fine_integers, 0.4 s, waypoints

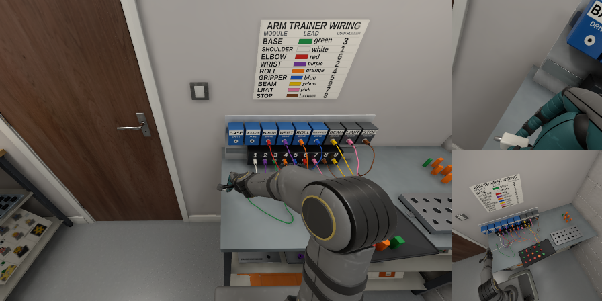R 502 143 75, 9 30 -95, 99 -8 7, 3, tips 13 27 104, 13 48 106, 5 37 55. Base. Camera 25 158 666, 77 -1 -63, -1 -100 0
50165,14336,7506,-21560,-20172,-4106,305,1319,2704,10412,1332,4844,10551,548,3694,5475,0,0,0

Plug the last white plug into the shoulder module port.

54810,12293,11585,-27216,-15694,-6118,33,1323,3362,10273,1424,4220,10369,540,3684,5536,-2,11,0
